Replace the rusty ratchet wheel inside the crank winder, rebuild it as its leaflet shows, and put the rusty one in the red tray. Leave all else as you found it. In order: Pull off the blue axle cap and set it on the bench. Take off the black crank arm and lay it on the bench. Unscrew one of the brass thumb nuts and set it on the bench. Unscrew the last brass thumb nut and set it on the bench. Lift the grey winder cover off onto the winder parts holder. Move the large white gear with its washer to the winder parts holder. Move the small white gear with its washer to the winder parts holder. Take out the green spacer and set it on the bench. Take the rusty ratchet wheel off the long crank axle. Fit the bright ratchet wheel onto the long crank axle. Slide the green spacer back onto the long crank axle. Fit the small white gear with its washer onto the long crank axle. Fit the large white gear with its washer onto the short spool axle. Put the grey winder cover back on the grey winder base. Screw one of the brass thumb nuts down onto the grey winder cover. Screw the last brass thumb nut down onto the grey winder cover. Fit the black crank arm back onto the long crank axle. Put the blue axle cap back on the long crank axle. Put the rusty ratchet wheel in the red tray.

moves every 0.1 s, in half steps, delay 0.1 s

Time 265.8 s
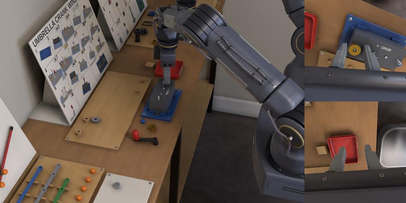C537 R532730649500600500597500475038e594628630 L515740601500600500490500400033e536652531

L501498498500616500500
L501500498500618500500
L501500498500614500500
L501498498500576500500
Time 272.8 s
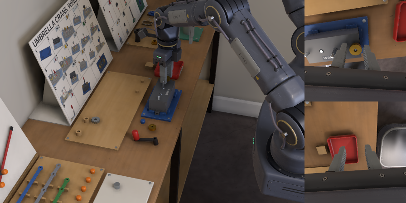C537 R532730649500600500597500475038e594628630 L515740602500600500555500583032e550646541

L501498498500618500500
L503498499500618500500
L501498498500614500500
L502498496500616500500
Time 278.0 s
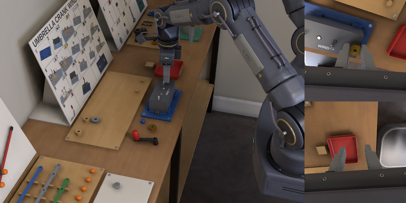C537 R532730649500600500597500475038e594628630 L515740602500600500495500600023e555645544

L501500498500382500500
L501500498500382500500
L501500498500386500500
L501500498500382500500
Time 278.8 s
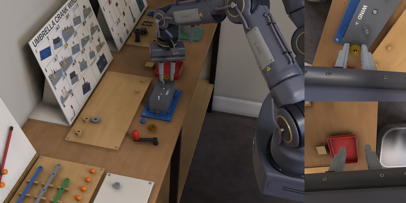C537 R532730649500600500597500475038e594628630 L515740602500600500403500476023e566647552

L501498498502446501500
hold
hold
L501494498
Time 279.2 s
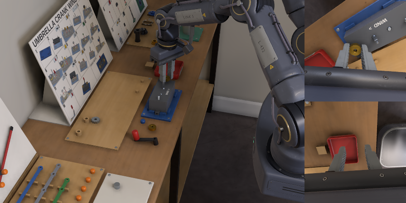C537 R532730649500600500597500475038e594628630 L515740602500600500424500435023e569648553

L501492498
L501492498500500500500
hold
hold
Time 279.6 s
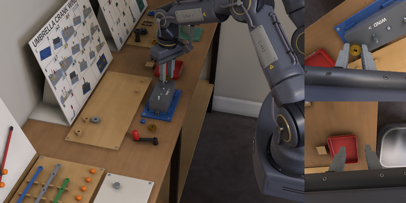C537 R532730649500600500597500475038e594628630 L515739602500600500424500435023e569648553

hold
L502488496
L502474496500502500500
L501456494500508500500
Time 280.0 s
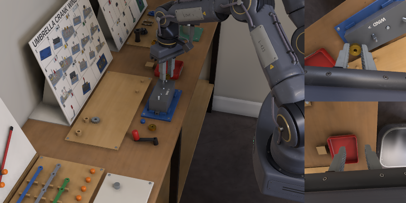C537 R532730649500600500597500475038e594628630 L515737602500600500424500435023e569648553

L500444487500516500500
L500454473500534500500
L500476460500556500500
L499500445500576500500
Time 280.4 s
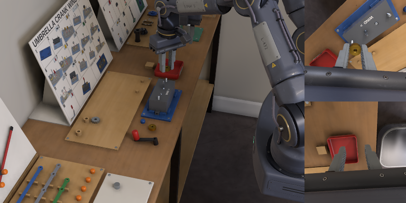C537 R532730649500600500597500475038e594628630 L515728598500600500413500451023e570641549

L497516436500592500500
L499526432500598500500
L499526432500600500500
L497526431500602500500
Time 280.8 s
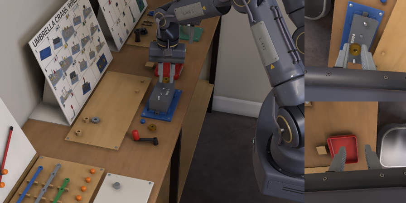C537 R532730649500600500597500475038e594628630 L515732584500600500402500519023e566633540

L497526431498600499500
L499526432498600499500
L499526432500600500500
L497526431500600500500
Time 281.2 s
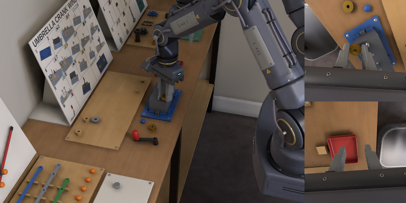C537 R532730649500600500597500475038e594628630 L514738570500600500442500581023e558629529

L497528431500600500500
L498538438500590500500
L500548448500574500500
L500550469500546500500
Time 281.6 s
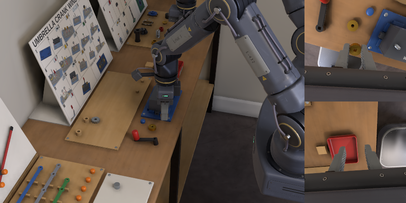C537 R532730649500600500597500475038e594628630 L513746556500600500508500600023e549628518

L502546483500524500500
L502534492500510500500
L502520496
L501508498
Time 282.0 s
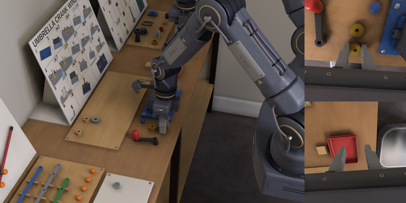C537 R532730649500600500597500475038e594628630 L513755553500600500525500597023e543632517

hold
L501500498500500500500
hold
L501500498500500500510
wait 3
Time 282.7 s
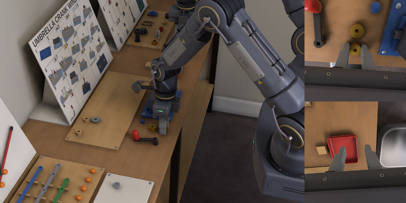C537 R532730649500600500597500475038e594628630 L513755553500600500525500597023e543633517

hold
hold
L501496498
L501488498
L502476501500504500500
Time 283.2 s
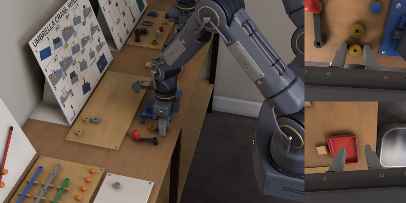C537 R532730649500600500597500475038e594628630 L513755553500600500525500597033e543633517

L502456510500514500500
L500442522500528500539
L499446542500554500500
L498456560500578500500
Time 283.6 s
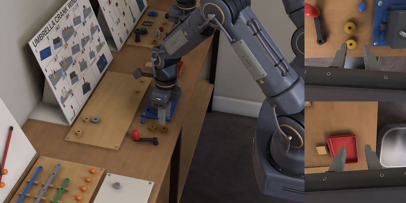C537 R532730649500600500597500475038e594628630 L513745557500600500540500592033e545629515

L499464572500594500500
L499470576500598500500
L499470580502602501500
L498472578502600501500
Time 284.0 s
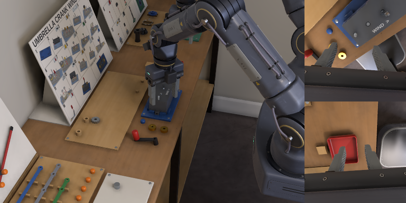C537 R532730649500600500597500475038e594628630 L513738573500600499590500544072e543632516

L499474567500588500500
L500480552500570500500
L501486537500550500500
L501492521500530500500
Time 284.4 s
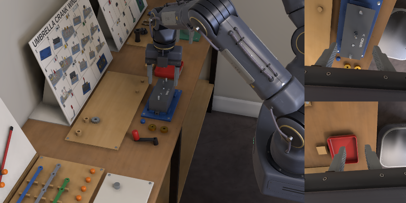C537 R532730649500600500597500475038e594628630 L512733587500600499599500484072e539639521

L500494509502514501500
hold
hold
hold
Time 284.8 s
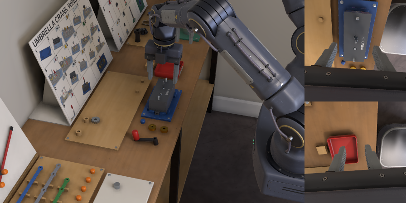C537 R532730649500600500597500475038e594628630 L512732589500600500597500475072e539641523

L503506499
L504518497
L504536497
L501548498
L501546498
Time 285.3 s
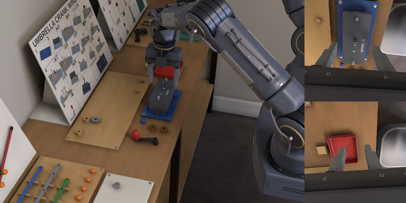C537 R532730649500600500597500475038e594628630 L513737589500600500597500475072e538642524

L501538498
L501526498
L501516498
L500506496
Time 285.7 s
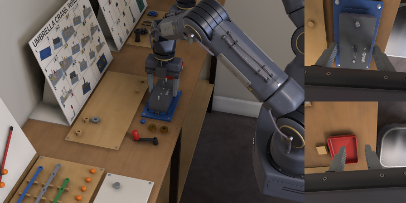C537 R532730649500600500597500475038e594628630 L513745589500600500597500475072e537646526

hold
L501498498
L503498499500500500476
hold
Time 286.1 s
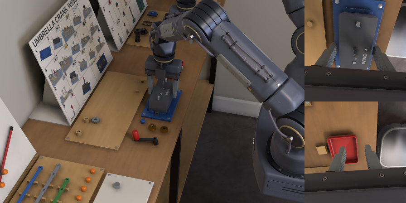C537 R532730649500600500597500475038e595628630 L512746589500600500597500475072e536647526

hold
hold
hold
hold
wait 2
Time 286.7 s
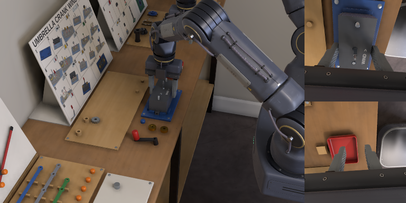C537 R532730649500600500597500475038e594628630 L513746589500600500597500475058e536647526

hold
hold
L501488498
L501474498
L501450498
